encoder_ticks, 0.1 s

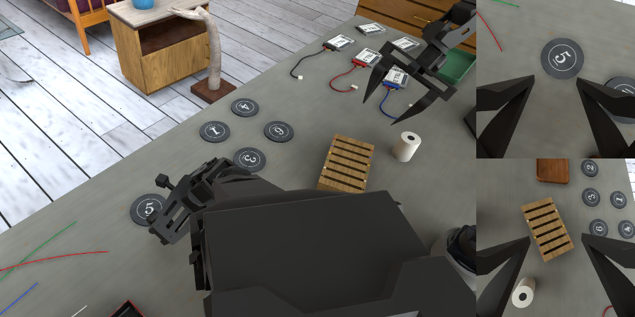R joints 60 0 110 12 39 138, 266 -68 159, 16 53 -83, 98 2 20, 66. L joints 33 5 130 -51 34 -88, 416 346 40, 52 19 -83, 31 -95 -2, 54. Camera 102 503 562, 46 -49 -74, -69 -72 5
2725,2045,3294,2184,2488,3616,66,2424,2105,3527,1464,2439,1041,54

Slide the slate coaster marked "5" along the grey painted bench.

2725,2045,3294,2184,2488,3616,66,2426,2136,3536,1408,2405,1106,54
